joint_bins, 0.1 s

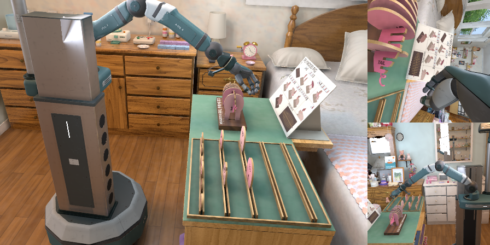R joints 92 48 75 1 -61, 9 -771 216, -55 -48 -69, 67 -74 -1, 8, tips 15 35 124, 21 59 126, 4 58 125. Torso joints 591. Base. Camera -1192 -634 706, 87 11 -49, 14 -99 3

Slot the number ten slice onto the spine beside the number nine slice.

128 128 128 128 128 22 128 128 128 128 128 128 128 128 128 128 153 127 118
